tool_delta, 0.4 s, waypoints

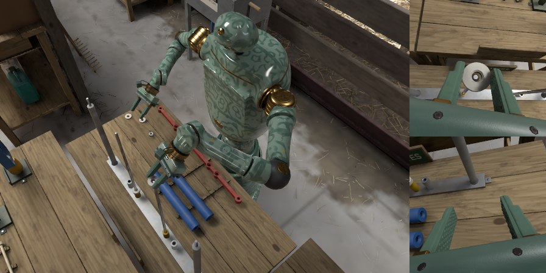R -330 1215 1034, -56 62 -55, -69 1 72, 60. L -162 921 497, -61 72 -34, -48 1 88, 36. Base. Camera 1443, 0 81 59, 100 -1 0

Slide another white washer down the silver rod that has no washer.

R500500500 L398500610500500500464 B500500500
